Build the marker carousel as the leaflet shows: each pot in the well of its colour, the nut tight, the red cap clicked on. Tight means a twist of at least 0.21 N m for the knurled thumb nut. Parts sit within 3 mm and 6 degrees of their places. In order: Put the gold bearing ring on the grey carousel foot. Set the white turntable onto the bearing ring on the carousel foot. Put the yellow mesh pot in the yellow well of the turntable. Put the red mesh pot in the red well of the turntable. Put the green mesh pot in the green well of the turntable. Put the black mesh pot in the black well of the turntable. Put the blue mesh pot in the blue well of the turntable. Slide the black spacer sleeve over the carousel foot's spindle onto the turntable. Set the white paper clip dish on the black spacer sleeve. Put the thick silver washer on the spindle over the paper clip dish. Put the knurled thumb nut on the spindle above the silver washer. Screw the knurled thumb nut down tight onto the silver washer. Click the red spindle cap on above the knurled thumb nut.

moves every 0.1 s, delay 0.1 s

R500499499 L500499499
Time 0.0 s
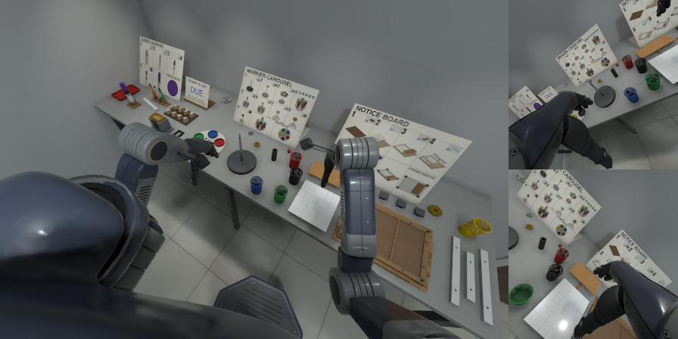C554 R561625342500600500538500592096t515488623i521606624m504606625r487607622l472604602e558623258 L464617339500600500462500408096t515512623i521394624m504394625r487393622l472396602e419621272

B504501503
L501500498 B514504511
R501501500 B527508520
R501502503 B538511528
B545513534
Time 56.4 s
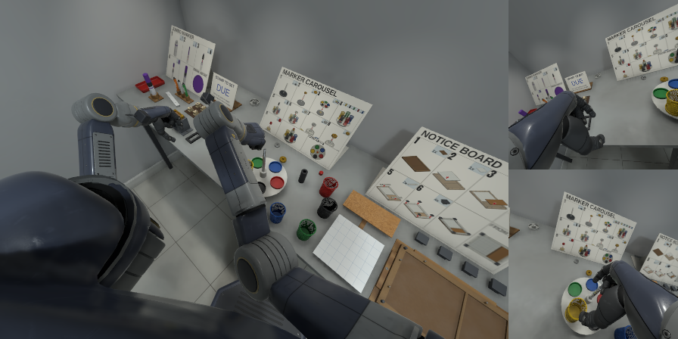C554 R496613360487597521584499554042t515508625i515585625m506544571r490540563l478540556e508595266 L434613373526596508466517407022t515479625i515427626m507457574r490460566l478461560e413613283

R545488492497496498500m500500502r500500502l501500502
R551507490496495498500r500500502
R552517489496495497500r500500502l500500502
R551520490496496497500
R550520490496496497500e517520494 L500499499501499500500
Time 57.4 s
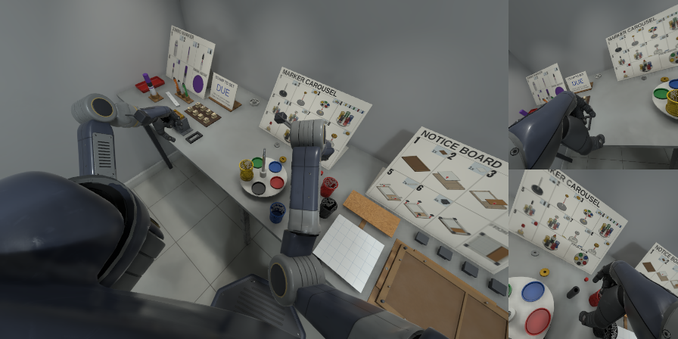C554 R549623351494600506574500568041t515508624i515585625m506544574r490541566l479539560e524612263 L433613373526596509467517407022t515479625i515427626m507457574r490460566l478461560e412613283

R550521490497496497500
R547522490497496497500
R537523492498496497500
R525522494
R512518496499499499500
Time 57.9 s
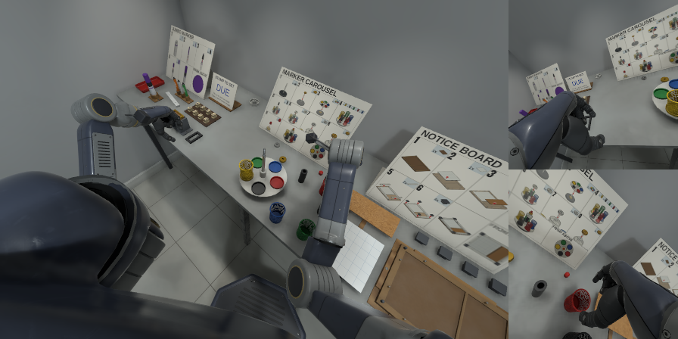C554 R571634347500600501568500573041t515508624i515585625m506544574r490541566l479539560e534619260 L433613373526596509467517407022t515479625i515427626m507457574r490460566l478461560e412613283

R504512498
R500506499
hold
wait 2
R501500499
R501501499
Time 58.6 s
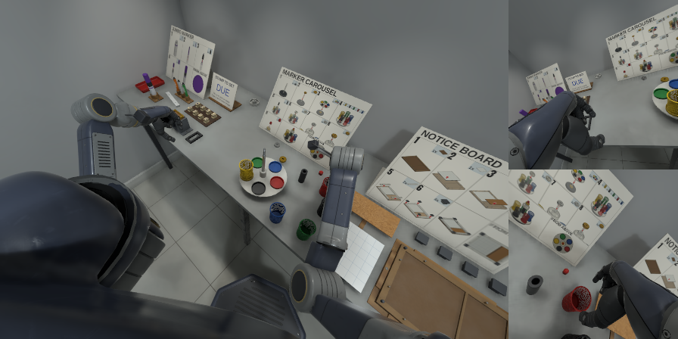C554 R574641346500600500568500574041t515508624i515585625m506544574r490541566l479539560e536621258 L433613373526596509467517407022t515479625i515427626m507457574r490460566l478461560e412613283

R501506499
R501513499
R501520499
R500523499501500501500
R500519499
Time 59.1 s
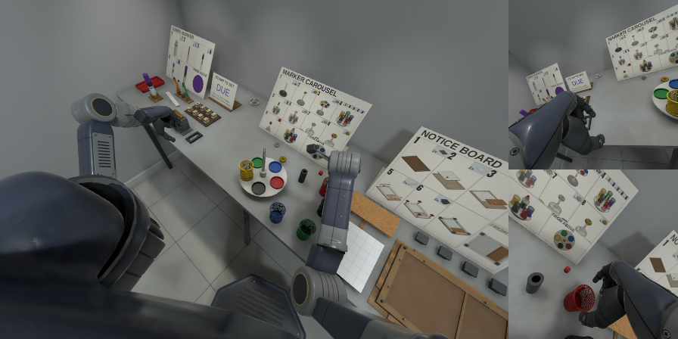C554 R575646346501600500568500574041t515508624i515585625m506544574r490541566l479539560e537622256 L433613373526596509467517407022t515479625i515427626m507457574r490460566l478461560e412613283

R500511500
R501505499
hold
hold
hold
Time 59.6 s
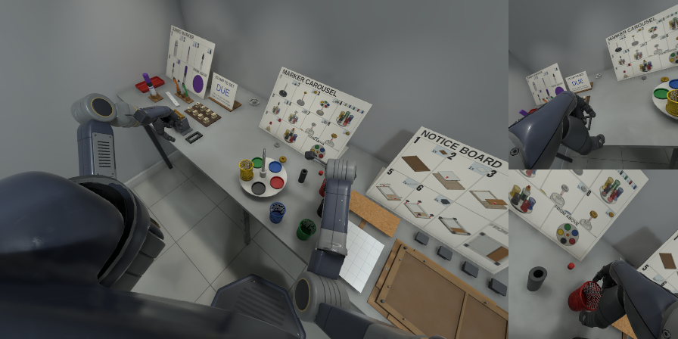C554 R575652346500600500568500574041t515508624i515585625m506544574r490541566l479539560e538623254 L433613373526596509467517407022t515479625i515427626m507457574r490460566l478461560e412613283

hold
hold
R501499499
hold
hold
R501500499
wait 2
Rt500504500i500495500
hold
Rt500504500i500495500
Rt500504500i500495500
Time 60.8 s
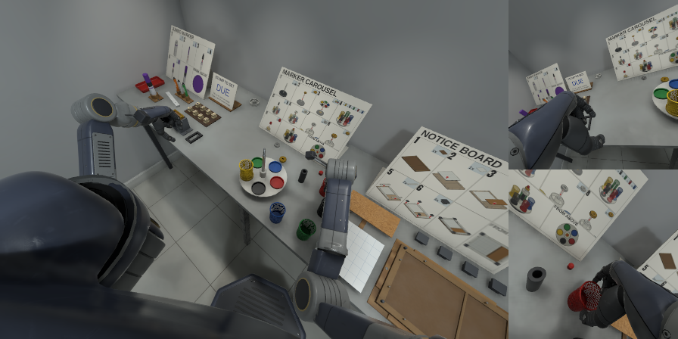C554 R575652346500600500568500574037t515511625i515581625m506544574r490541566l479539560e538623254 L433613373526596509467517407022t515479625i515427626m507457574r490460566l478461560e412613283

Ri500495500
Rt500499500i500499500
Rt501505499i501494499m500500499r500500499l500500499
Rt501511499i502489499m500500497r500500497l500500498
Rt501515498i502486498l501500497
Ri501487498m500500497r500500497
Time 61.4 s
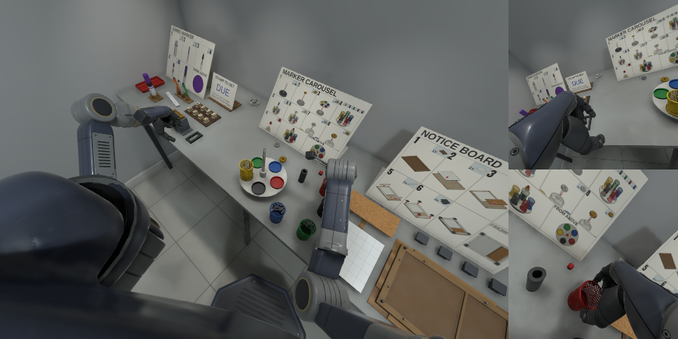C554 R575652346500600500568500574033t515513624i515577625m506544573r490540565l479539559e538623254 L433613373526596509467517407022t515479625i515427626m507457574r490460566l478461560e412613283

R500493499t501516498i501485497m500500497r500500497l501501497
R500481498m500500497r500500497
R498468499m500500497r500500497l500500498
R493458500m500500497r500500497l500500498e490488516
R483457501e486486516
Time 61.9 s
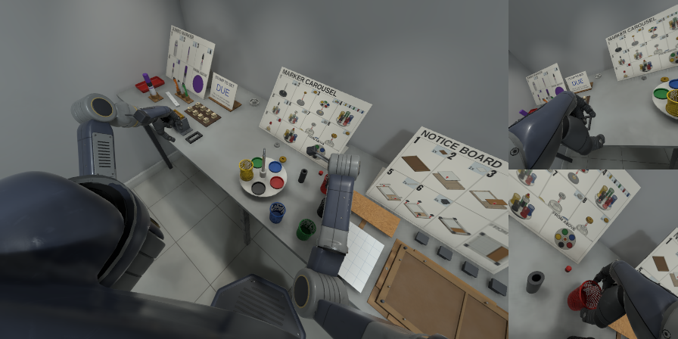C554 R575647346500600500568500574032t515514624i515576625m506544569r490540561l480540555e537622256 L433613373526596509467517407022t515479625i515427626m507457574r490460566l478461560e412613283

R470465502m500500497r500501497l500501498e484487512
R459477504
R453490505
R451498505m500501498r499501499l500501499
R450501505 L501499499
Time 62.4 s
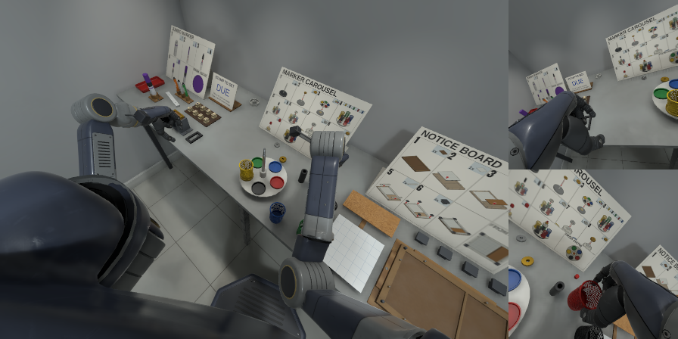C554 R557629348500600500568500574032t515513624i515576625m506544564r491541557l479540552e529616261 L433613373526596509467517407022t515479625i515427626m507457574r490460566l478461560e412613283

R450503505
R450505505r500501499l500501499
R457508504500500500500
R469513502
R481514501
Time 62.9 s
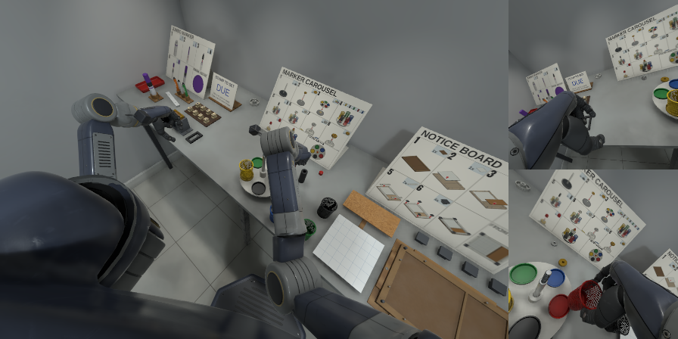C554 R530632351500600500568500573032t515513624i515576625m506545563r490542556l478542551e522613260 L434613373526596509467517407022t515479625i515427626m507457574r490460566l478461560e413613283

R493512500
R500508499
hold
R501500499
hold
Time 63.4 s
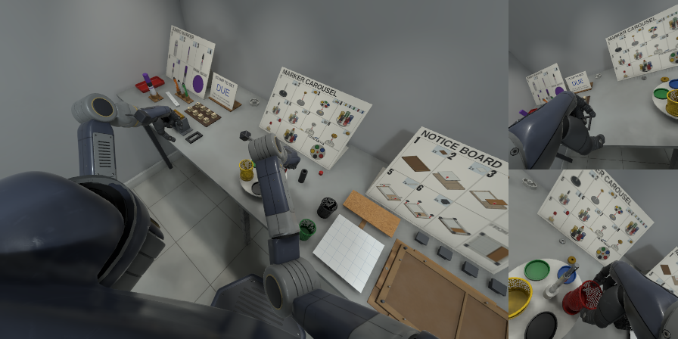C554 R525638352500600500568500574032t515513624i515576625m506545563r490543556l478542551e521613259 L434613373526596509467517407022t515479625i515427626m507457574r490460566l478461560e412613283

hold
R500505497
R500511496501500500500
R500512497
R501510498
R501507499e498500498
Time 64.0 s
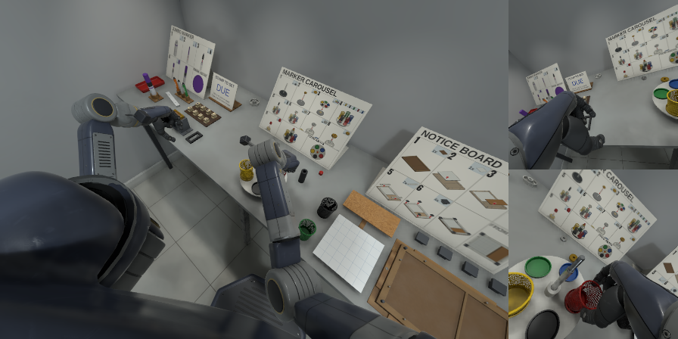C554 R525641352500600501568499574032t515513624i515576625m506545563r490543556l478542551e522615258 L434613373526596509467517407022t515479625i515427626m507457574r490460566l478461560e412613283

R501505499
hold
hold
Rt500512499i501489499 L512501492500501501500t500503500i500497500
Rt500504500i500496500 L524503484500503502500t500511500i500489500e506507492
